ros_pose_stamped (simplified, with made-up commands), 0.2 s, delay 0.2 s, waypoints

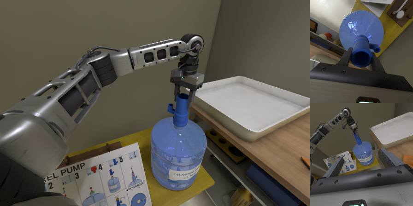R 322 -217 1153, 52 79 -33, 81 -58 -11, 110. L 532 199 1004, 0 0 -100, 20 98 0, 52. Base. Head 34 32. Camera 114 51 1265, 70 48 -53, 57 -82 0
right_pose: {position: {x: 0.3217, y: -0.2166, z: 1.1532}, orientation: {x: -0.739, y: -0.346, z: -0.493, w: 0.302}}
right_gripper: {position: 0.1100}
left_pose: {position: {x: 0.5316, y: 0.1986, z: 1.0043}, orientation: {x: 0.098, y: 0.995, z: -0.001, w: 0.001}}
left_gripper: {position: 0.0522}
base: {forward: 0.0000, left: 0.0000, turn_left: 0.000}
head: {pan: 0.602, tilt: 0.561}

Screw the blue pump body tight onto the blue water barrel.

right_pose: {position: {x: 0.3215, y: -0.2168, z: 1.1534}, orientation: {x: -0.739, y: -0.346, z: -0.494, w: 0.302}}
left_pose: {position: {x: 0.5300, y: 0.1977, z: 1.0051}, orientation: {x: 0.098, y: 0.995, z: 0.003, w: -0.002}}
left_gripper: {position: 0.0662}
base: {forward: 0.0000, left: 0.0000, turn_left: 0.001}
head: {pan: 0.599, tilt: 0.561}
